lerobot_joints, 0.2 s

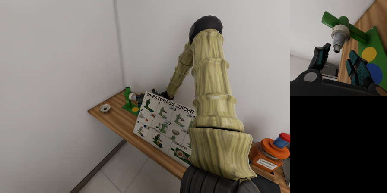R joints 139 38 -24 107 76 -75 101, 680 -455 124, 57 80 -17, 5 -24 -97, 57. Torso joints 649. Base. Head -39 34. Camera 119 -58 636, 64 -52 -56, -63 -78 0
{"j1.pos": 139.3, "j2.pos": 38.0, "j3.pos": -24.3, "j4.pos": 107.5, "j5.pos": 76.1, "j6.pos": -75.1, "j7.pos": 101.2, "grip.pos": 51, "t1.pos": 649.0, "forward.pos": 0.0, "left.pos": 0.0, "turn_left.pos": 0.0, "pan.pos": -39.2, "tilt.pos": 34.3}

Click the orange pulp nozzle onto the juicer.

{"j1.pos": 140.7, "j2.pos": 35.1, "j3.pos": -27.0, "j4.pos": 109.1, "j5.pos": 76.1, "j6.pos": -71.6, "j7.pos": 95.0, "grip.pos": 51, "t1.pos": 649.1, "forward.pos": 0.0, "left.pos": 0.0, "turn_left.pos": 0.0, "pan.pos": -39.1, "tilt.pos": 34.3}
